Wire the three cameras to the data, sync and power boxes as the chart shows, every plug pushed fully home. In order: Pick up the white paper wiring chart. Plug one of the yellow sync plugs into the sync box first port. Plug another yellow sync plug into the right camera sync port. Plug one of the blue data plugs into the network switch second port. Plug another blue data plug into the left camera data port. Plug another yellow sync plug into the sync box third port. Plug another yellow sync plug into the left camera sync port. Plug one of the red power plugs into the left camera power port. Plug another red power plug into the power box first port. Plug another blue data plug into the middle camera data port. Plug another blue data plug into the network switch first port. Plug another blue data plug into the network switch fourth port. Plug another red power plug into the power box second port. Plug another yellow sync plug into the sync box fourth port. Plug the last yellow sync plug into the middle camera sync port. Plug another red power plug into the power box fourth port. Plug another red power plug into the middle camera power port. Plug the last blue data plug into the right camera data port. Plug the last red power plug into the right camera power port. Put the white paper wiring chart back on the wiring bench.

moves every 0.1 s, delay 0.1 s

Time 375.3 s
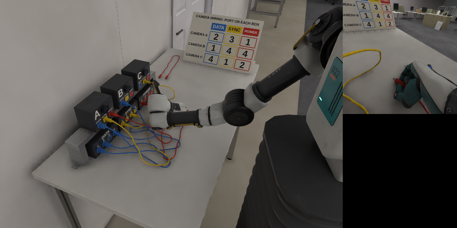C538 R505679484485586549595500531004t518533606i518558607m507544567r490541560l479540554e561620417

R503490499t500504498m500500498r500501498l500501498
R503482499i501495498m500500497
R503475499t500505498i501494497r500501498
R506471499500496496500m500501498l500501499
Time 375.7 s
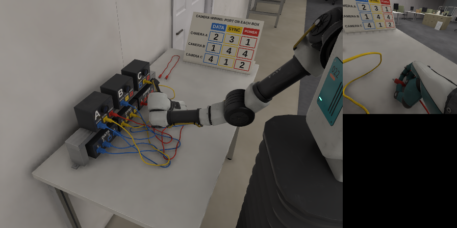C538 R505675484484586549595500531002t518534606i519557608m507544565r490542558l479541552e563621417

R509471498500491492500r499501498
R510476498500486489500
R509482498499484489500t501506497i501493496
R507488499498482490500t501504498i501494497m500500499
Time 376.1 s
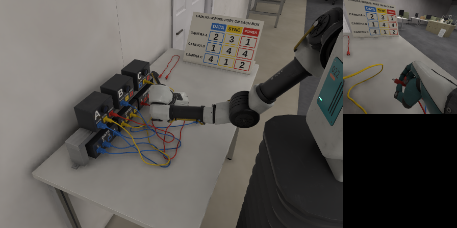C538 R508665483487588547590490543002t517534606i518557608m507545563r490543556l478542551e568624418

R505491500498481491500
R503493502498480493500
R501494502498480494500
R500496503497480495500
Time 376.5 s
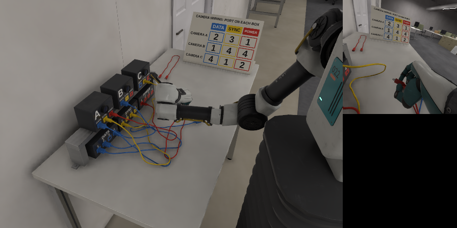C538 R509661484486591540573482566002t518534606i518557608m507545562r490543556l478542551e576627419

R499497503497480495500
R499498504498480496500
R498498504498479496500
R498498505498479496500
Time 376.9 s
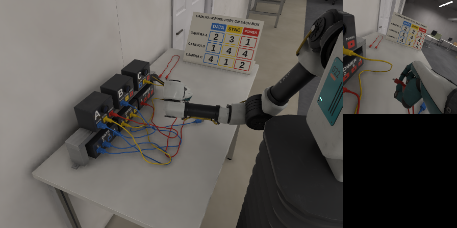C538 R508661485482593532551481584002t518534606i518557608m507545562r490543556l478542551e583628422

R498498505498479496500
R500499506499479496500
R501499506498480497500
R504501507496481499500
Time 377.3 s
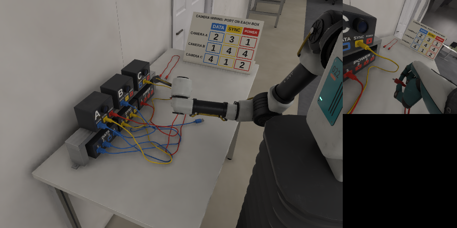C538 R506661487480595524524481595002t518534606i518557608m507545562r490543556l478542551e591628427

R506504507493484502500
R505508508491493507500t500505498i501493496
R500510510489503511500t501506498i502492496
R492512510488510513500t500505498i501493496
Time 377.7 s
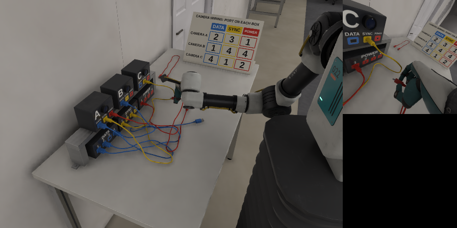C538 R507664491470595509510494599002t518534606i518557608m507545562r490543556l478542551e599625435

R484511508489513513500t500504499i501494497l500500499
R478510505490514512500t500505498
R475509504490514512500t500506497i501493496
R474508504490514512500t500505498i501494497r500501500
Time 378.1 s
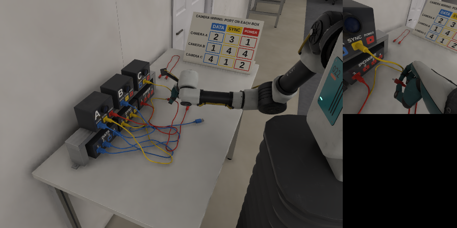C538 R497668493456590502528511595002t518534606i518557608m507545562r490543556l478542550e590624435

R474507503490513512500
R475506503492511510500t501506497i502493496
R478505504494509507500t501507497i502491496
R481505505t501506497i501493496
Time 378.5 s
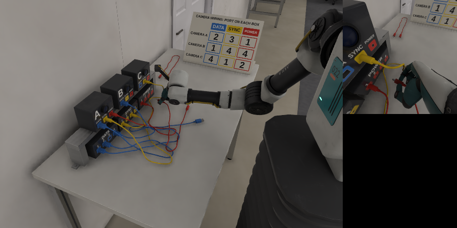C538 R487671495445583500539526589002t517534606i519557608m507545562r490543556l478542550e578622433

R487504506500500500500t501505498i501494497
R494502504i501494497
hold
hold
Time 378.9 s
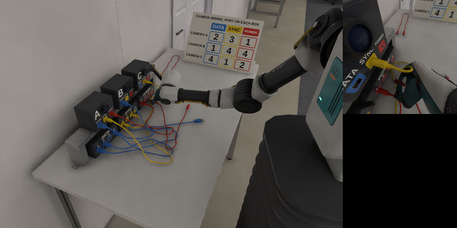C538 R482673497444583500540527588002t517534606i519557609m507545562r490543556l478542550e572619433

hold
hold
R499498502499496495500
R495498504497492491500
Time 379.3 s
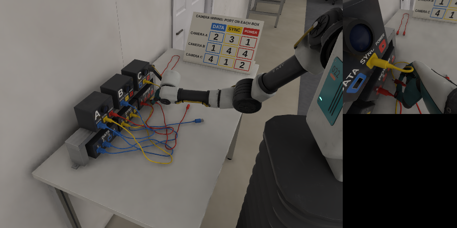C538 R482674497446584499539527588002t517534606i519557609m507545562r490543556l478542550e571619433

R493497505497493493500
R495498502499497497500
R498497501
R499496500
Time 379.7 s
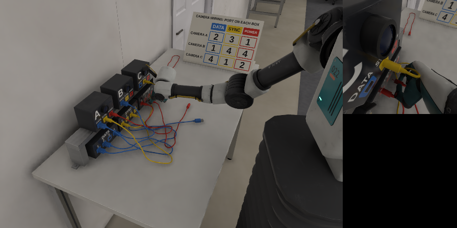C538 R478673499451587493535527590002t517534606i519557609m507545562r490543556l478542550e564615433

R500497500
R499497500t501506497i501493496
R499497500t501507497i501492495
R500497500t501508496i501491494
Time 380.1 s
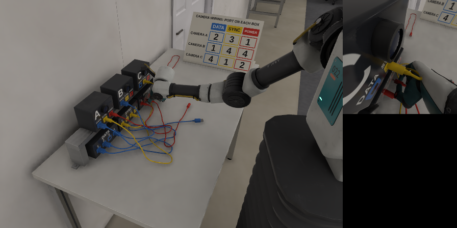C538 R477673500451587493535527590002t517534606i519557609m507545562r490543556l478542550e562613433

R501497499t501509496i501490494
Rt502510495i502489494
Rt502511494i502488493
Rt502511495
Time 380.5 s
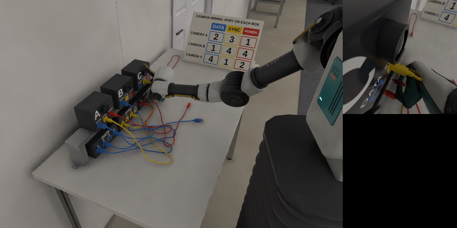C538 R477674500451587493535527590002t518535606i522557609m507545562r490543556l478542550e561613433

hold
hold
R502494497
R503494497
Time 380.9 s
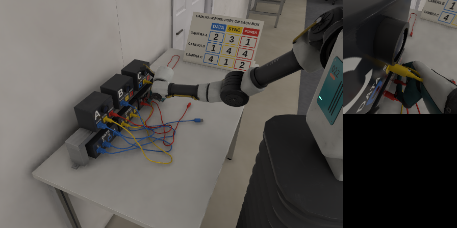C538 R477674500452587493535527590001t518535606i524557610m507545562r490543556l478542550e561613433

R504495496
R506495496
R507496495
R509496495
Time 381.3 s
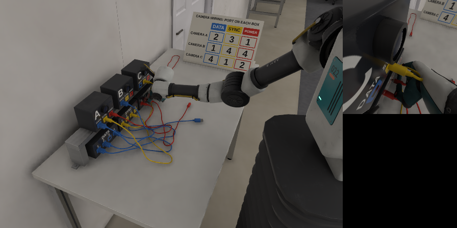C538 R477674499451587493535527590001t517535606i524556610m507545562r490543556l478542550e563614433

R509497495t501510495i496489493
Rt502507497i496492495
Rt502505497i498493496
hold
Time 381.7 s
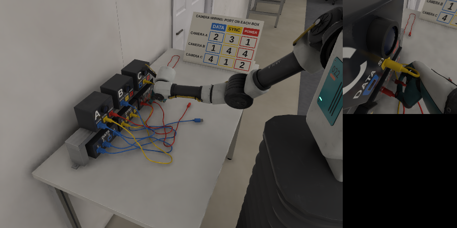C538 R479673498451587493535526590001t517535606i518556609m507545562r490543556l478542550e565615433

hold
R507498497t501506498
R510498496t501505498i501494497l501500501
R512498496m500500501
